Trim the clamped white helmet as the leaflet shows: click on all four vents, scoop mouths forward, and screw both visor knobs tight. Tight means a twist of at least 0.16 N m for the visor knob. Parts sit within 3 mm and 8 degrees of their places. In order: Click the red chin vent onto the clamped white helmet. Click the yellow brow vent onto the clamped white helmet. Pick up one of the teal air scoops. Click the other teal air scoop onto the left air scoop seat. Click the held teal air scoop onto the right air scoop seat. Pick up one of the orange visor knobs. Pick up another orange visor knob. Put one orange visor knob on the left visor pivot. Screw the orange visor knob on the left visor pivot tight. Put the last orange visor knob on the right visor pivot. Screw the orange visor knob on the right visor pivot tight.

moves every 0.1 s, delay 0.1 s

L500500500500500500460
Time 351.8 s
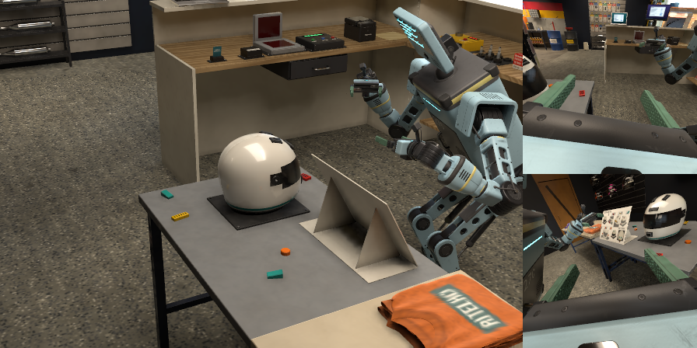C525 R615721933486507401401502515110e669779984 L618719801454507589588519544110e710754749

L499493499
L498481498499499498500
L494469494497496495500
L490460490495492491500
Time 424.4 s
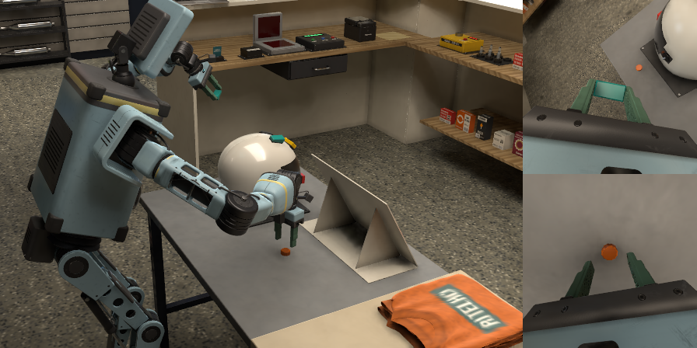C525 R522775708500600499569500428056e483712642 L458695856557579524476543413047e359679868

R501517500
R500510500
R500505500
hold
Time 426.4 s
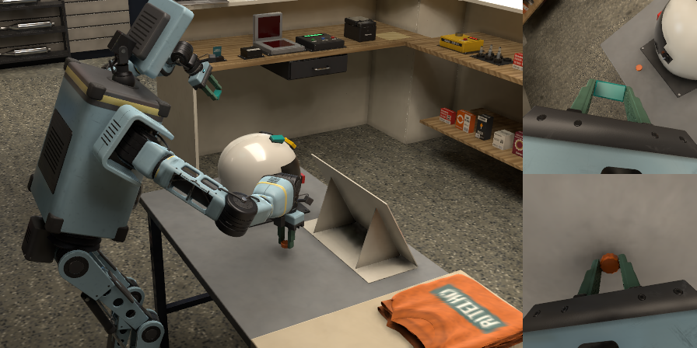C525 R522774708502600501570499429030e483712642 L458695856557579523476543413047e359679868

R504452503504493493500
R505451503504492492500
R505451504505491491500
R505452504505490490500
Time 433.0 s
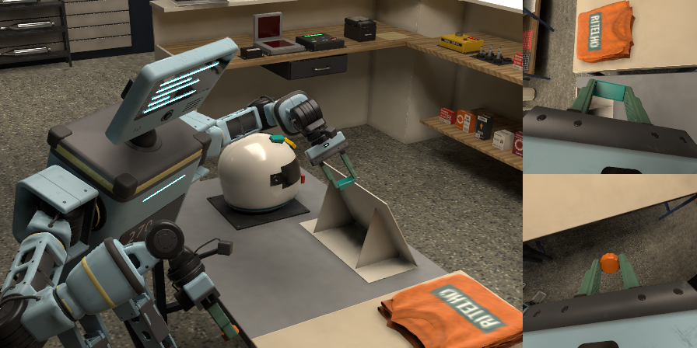C525 R486696494556579475521457412030e390686486 L558694660551579465414544473047e500675745

L488498552e446491527
L488498553e446494522
L488498553499498502500e449496516
L488499553498495504500e452497512
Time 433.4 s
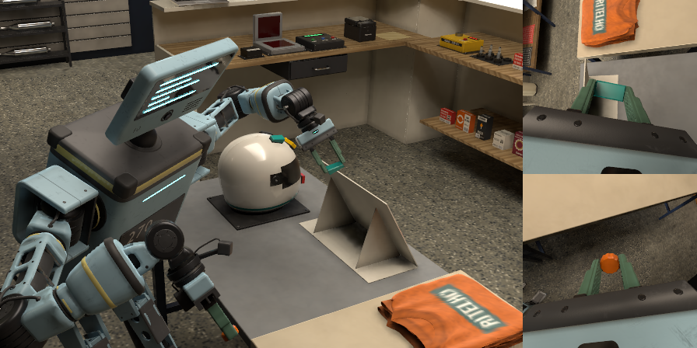C525 R486696494556579475521457412030e390686486 L552693682551579465414544473047e476671757

L487500553496490508500e459499508
L487499554494485511500e465498505
L487500553493482514500e474496502
L486501553493479516500e478496501
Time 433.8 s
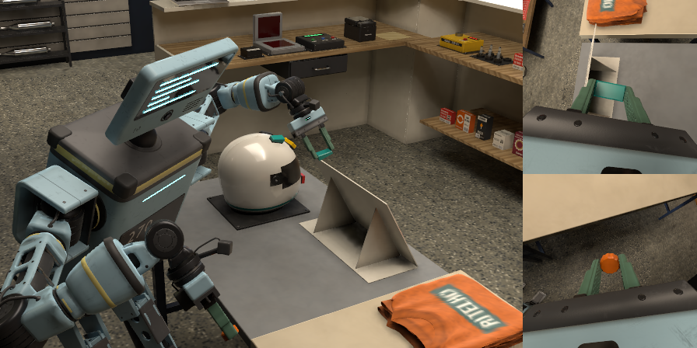C525 R486695494556579474521457412030e390686486 L547693706547582467415532458047e457670761

L486501553493475518500
L485501553493472519500
L485501553493470519500
L485501552494469519500
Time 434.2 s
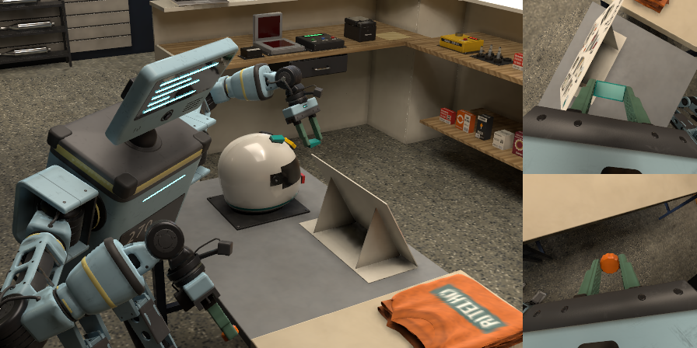C525 R486696494556579475521457412030e390686486 L540693729535589472431504427047e449667761

L486501550496468519500
L486501547497467518500e502485497
L486502544498466518500e504486497
L487502543500466517500e507484496
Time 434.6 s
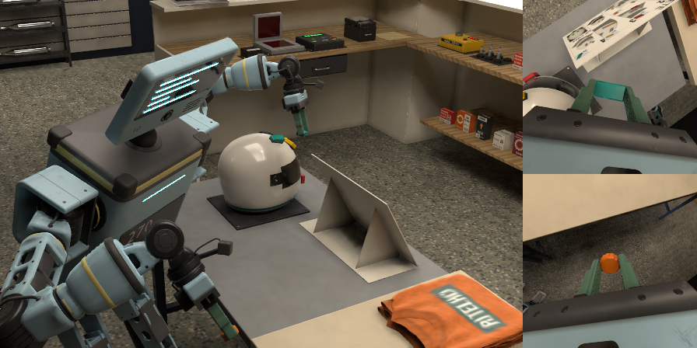C525 R486696494556579474521457412030e390686485 L534693751521595478475483405047e448660760

L487502542502466517500e509482495
L487502541503465516500e512484495
L487502539504465515500e513486496
L487503538505465514500e515488496
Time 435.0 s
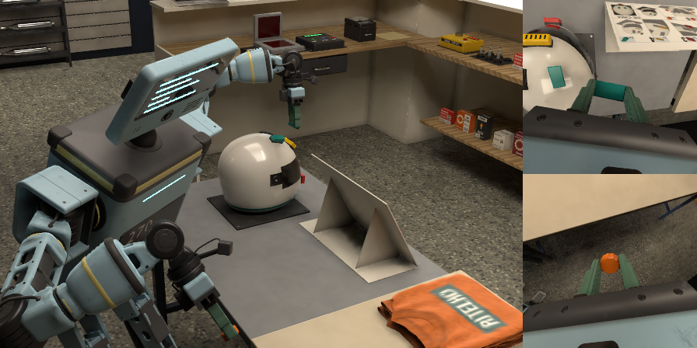C525 R486696494556579474521457412030e390686485 L528694769506599485531484406047e451653758

L487503537507465513500e516489495
L487504535508466513500e519492495
L488504534509466512500
L488504533511466511500
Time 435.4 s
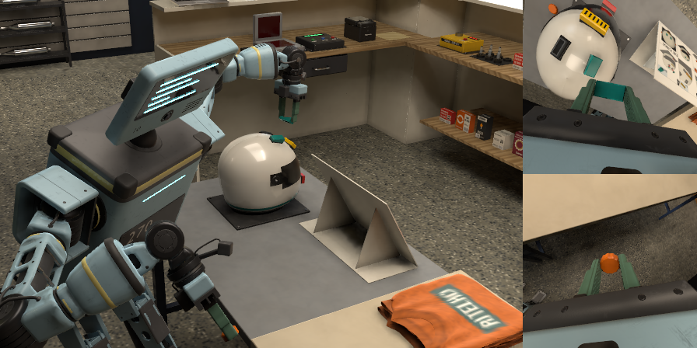C525 R486696494556579474521457412030e390686485 L522695785491599493577503436047e459648756

L487506531512466511500
L487507529514466510500
L487509527515466509500
L487510524515468508500
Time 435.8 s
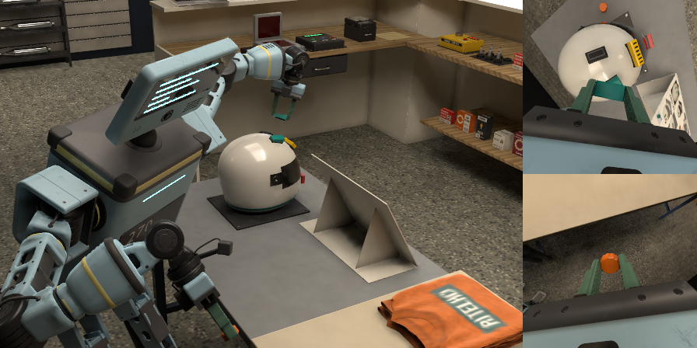C525 R486696494556579474521457412030e390686485 L517698799476597501596524485047e468647754

L488512518514474507500
L491512511511482505500
L495507505505491502500
hold
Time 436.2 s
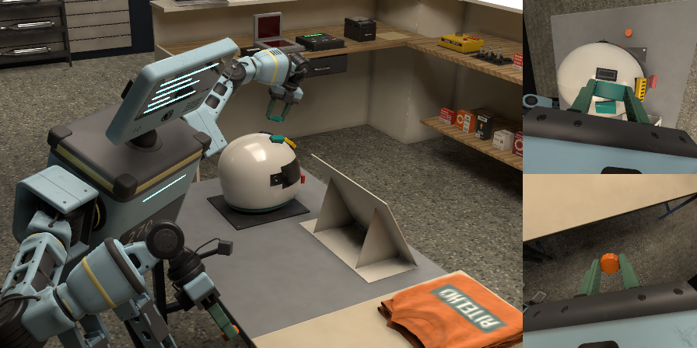C525 R486696494556579474521457412030e390686485 L512703807464593508590533529047e474649753

L500500500500500500500
L501500499
hold
L499501500
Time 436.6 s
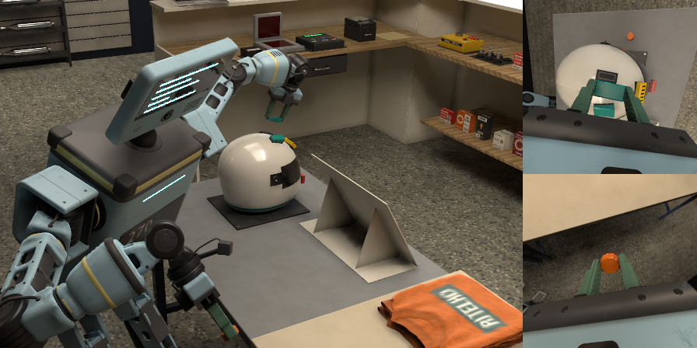C525 R486696494556579474521457412030e390686485 L512703807463593508589533532047e474650753

L495507502500499500500e493505503
L491514504500499499500e491506506
L490518504500499499500
L490516503
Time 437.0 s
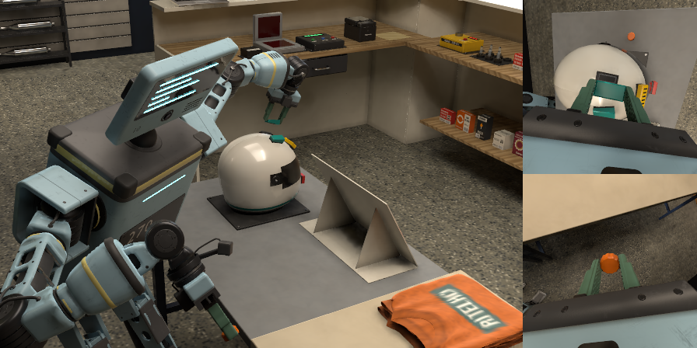C525 R486696494556579475521457412030e390686486 L510707808463593507589532532047e471651754

L492513503500499500500
L494510503
L496507501
L498505498
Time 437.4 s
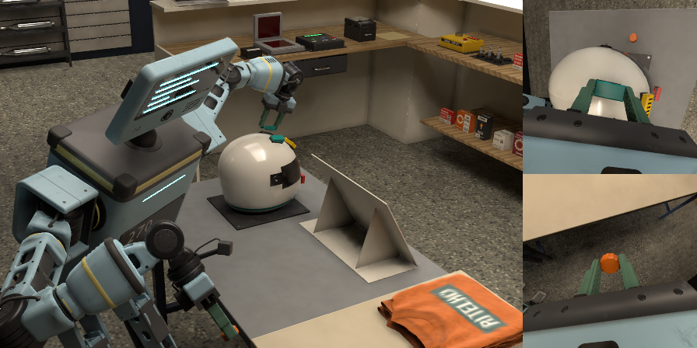C525 R486696494556579475521457412030e390686486 L506713810464593507588532534047e469652755

L499504498
L500504498
L500505498
L499506497
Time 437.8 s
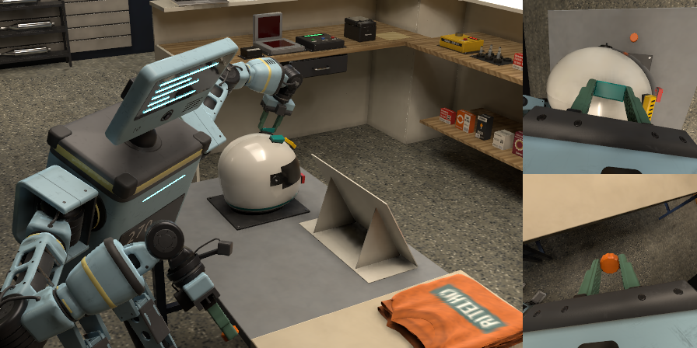C525 R486696493556579474521457412030e390686486 L506714809464593508589532534047e468652756

hold
hold
L500503499
L500500501
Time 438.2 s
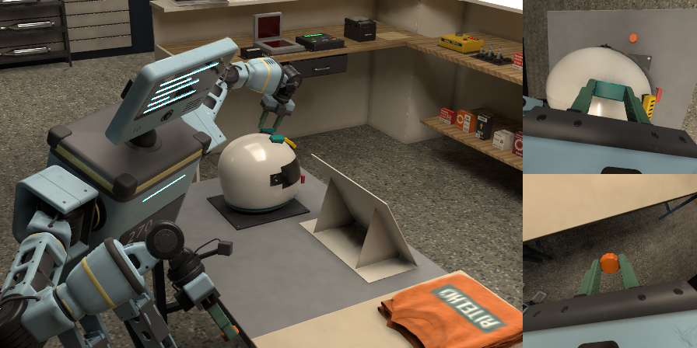C525 R486696493556579475521457412030e390686486 L506714809464593509589531534047e467651755

L500499501
L500500501
L500501500
L499502499
